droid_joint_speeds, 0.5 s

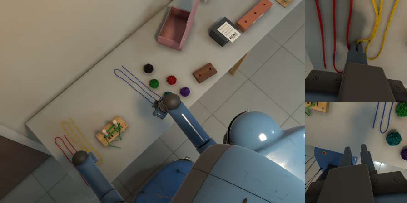R joints 5 -10 113 8 -89 -28, 427 -214 968, 25 11 -96, 41 -91 0, 22. L joints -3 12 63 0 -74 -4, 487 196 818, 1 0 -100, -11 -99 0, 2. Torso joints 845. Base. Camera 156 73 2366, 22 -21 -95, -69 -72 0

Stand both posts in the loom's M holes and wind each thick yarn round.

[0.00, 0.00, -0.01, 0.00, 0.00, 0.00, 0.76, 0.08, -0.39, 1.09, 0.15, -0.29, -0.47, 1.00, 0.000, 0.000, 0.000, 0.000]
